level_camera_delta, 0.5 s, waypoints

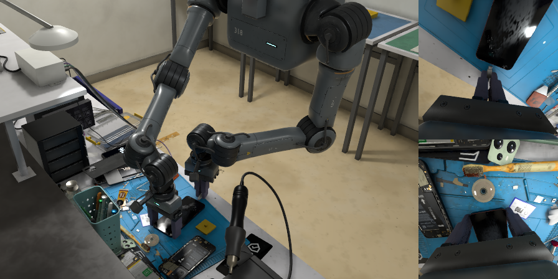R -120 894 853, 0 100 0, -80 0 59, 75. L -16 893 999, 0 100 0, -91 0 41, 9. Base. Camera 910, 0 57 82, 100 -1 0

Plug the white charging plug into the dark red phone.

R500500500500500500490 L496500495500499500491 B500500500
